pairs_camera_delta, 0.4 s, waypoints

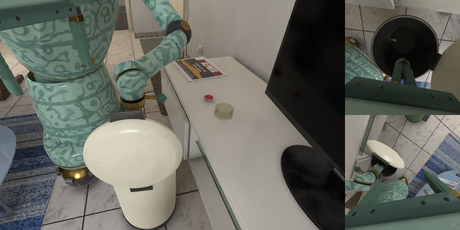R -192 -72 302, 1 79 62, -53 53 -66, 110. L -114 68 618, -1 80 61, 11 60 -79, 8. Camera 855, -1 -79 -61

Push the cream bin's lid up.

R: position x=+0 y=+0 z=+0 | L: position x=-5 y=+60 z=+53 rotation rx=+0.0 ry=+0.7 rz=-0.9 grip=+12
